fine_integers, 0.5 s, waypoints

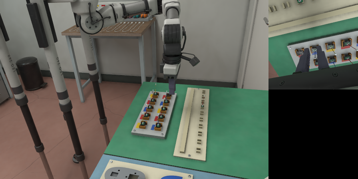R 631 -150 883, 0 0 -100, 0 -100 0, 18. Base. Camera 752 -934 1346, -29 82 -50, 95 29 -8
63144,-15014,88278,-31385,13,-56,1793,0,0,0

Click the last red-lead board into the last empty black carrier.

74969,-14327,88598,-31375,14,-66,1793,-21,11,0
